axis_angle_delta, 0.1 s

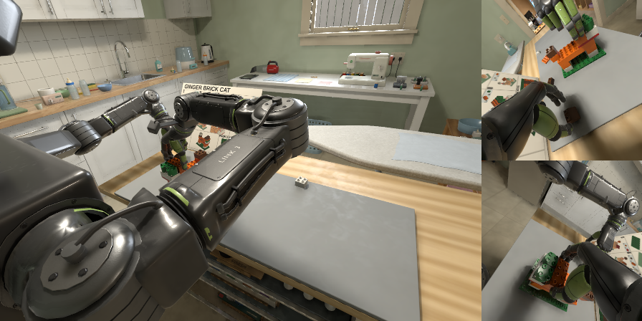R 431 118 117, -1 -2 -100, 18 98 -2, 57, tips 14 11 124, 23 83 125, 6 83 125, -10 42 56, -22 42 51. L 575 283 59, -1 -3 -100, 1 100 -3, 46, tips 15 -16 124, 24 -77 125, 6 -77 125, -10 -40 66, -22 -39 59. Base. Camera 0 -407 490, 72 47 -51, 52 -86 -6

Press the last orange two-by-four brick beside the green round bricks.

right position: -0.2 -0.2 -1.3; rotation: 0.99 -0.16 0.00 2.0; gripper: 4.3; thumb: 0.4 4.2 -1.1; index: -0.1 -2.0 -0.3; middle: 0.0 -2.1 -0.4; ring: 0.0 0.0 0.0; little: 0.1 0.0 0.0
left position: 0.1 0.0 0.0; rotation: 0.89 0.45 -0.01 0.1; thumb: 0.0 0.0 0.0; index: 0.0 0.0 0.0; middle: 0.0 0.0 0.0; ring: 0.0 0.0 0.0; little: 0.0 0.0 0.0
base: 0.0 0.0 0.0
